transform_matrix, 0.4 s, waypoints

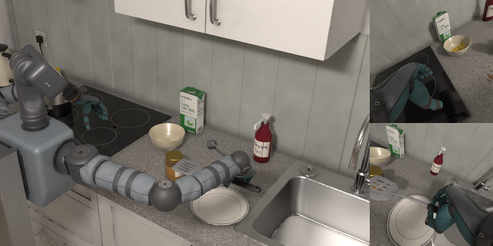R 437 -450 128, 1 33 -94, 100 3 2, 6, tips 17 32 107, 18 60 108, 6 45 63, -10 43 56, -22 42 51. L 444 171 145, 0 -22 -97, -100 0 0, 79, tips 15 0 125, 21 -94 125, 4 -94 125, -12 -95 122, -28 -96 107. Camera -633 -1029 1042, 71 50 -50, 58 -81 1
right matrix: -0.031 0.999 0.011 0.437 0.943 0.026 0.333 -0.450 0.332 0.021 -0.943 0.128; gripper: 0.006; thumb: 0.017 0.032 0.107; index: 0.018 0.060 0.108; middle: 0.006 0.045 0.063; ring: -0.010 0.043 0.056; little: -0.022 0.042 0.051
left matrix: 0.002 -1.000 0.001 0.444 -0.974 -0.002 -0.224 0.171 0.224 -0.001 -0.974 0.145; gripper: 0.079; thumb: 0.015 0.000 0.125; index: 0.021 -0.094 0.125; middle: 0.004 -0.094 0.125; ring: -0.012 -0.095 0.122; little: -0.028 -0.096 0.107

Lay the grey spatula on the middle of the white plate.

right matrix: -0.038 0.999 0.004 0.434 0.913 0.033 0.407 -0.452 0.406 0.019 -0.913 0.046; gripper: 0.000; thumb: 0.018 0.038 0.104; index: 0.019 0.054 0.105; little: -0.021 0.041 0.051
left matrix: 0.002 -1.000 0.001 0.444 -0.974 -0.002 -0.226 0.171 0.226 0.000 -0.974 0.144; gripper: 0.080; thumb: 0.015 0.000 0.124; index: 0.021 -0.095 0.125; middle: 0.003 -0.094 0.125
